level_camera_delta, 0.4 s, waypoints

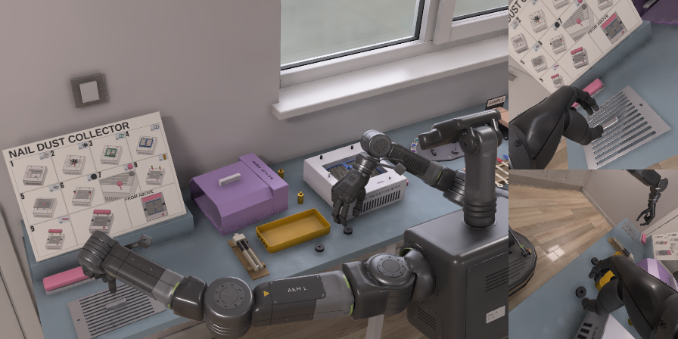R 253 1038 1251, 0 100 0, -76 0 -65, 42, tips 15 19 125, 23 75 126, 6 75 125, -10 40 66, -21 39 59. L -367 1010 980, 1 100 0, 42 0 -91, 29, tips 15 -25 124, 24 -69 125, 6 -69 125, -10 -40 66, -21 -39 60. Base. Camera 1099, -1 57 82, 100 2 0

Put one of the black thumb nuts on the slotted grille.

R500500500500500500499i500500500m500500500r500500500l501500500 L500519499500495500499t500500500i500500500m500500500r500501500l500500500 B500500500
